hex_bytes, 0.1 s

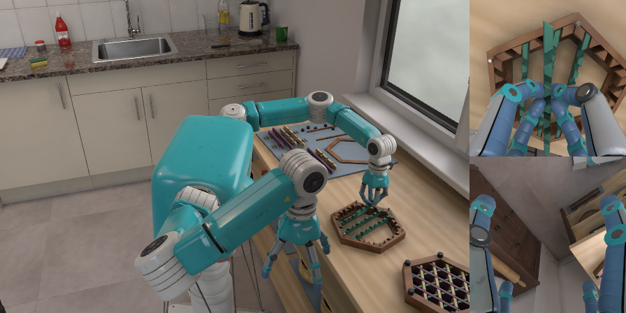R 108 630 640, 0 100 0, 90 0 43, 126, tips 0 -73 123, 72 0 123, 0 72 123, -72 0 123. L 443 890 1178, -1 100 -2, 100 1 -2, 10, tips 0 11 123, 11 0 123, 0 -12 122, -11 0 122. Base. Camera 974, -1 51 86, 100 3 0

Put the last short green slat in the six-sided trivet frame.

80080080080080080000080080080080080080080080080080080080070885780D7EF80F888FFF8008008007F38007FF800800800800800800800800800
